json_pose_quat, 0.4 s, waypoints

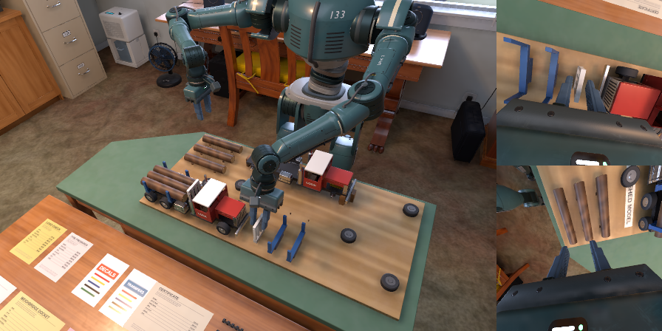R 375 -299 187, 0 0 -100, 100 0 0, 40. L 636 53 77, 26 0 -97, 0 -100 0, 26. Base. Camera 1116 342 845, -61 -39 -69, -49 87 -6
{"right": {"position": [0.375, -0.299, 0.187], "rotation": [0.001, -0.706, -0.708, 0.001], "gripper": 0.040}, "left": {"position": [0.636, 0.053, 0.077], "rotation": [0.001, -0.992, 0.002, -0.129], "gripper": 0.026}, "base": [0.000, 0.000, 0.000]}

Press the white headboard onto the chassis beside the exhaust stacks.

{"right": {"position": [0.375, -0.299, 0.188], "rotation": [0.001, -0.706, -0.708, 0.000]}, "left": {"position": [0.637, 0.052, 0.072], "rotation": [0.001, -0.991, 0.002, -0.130]}}
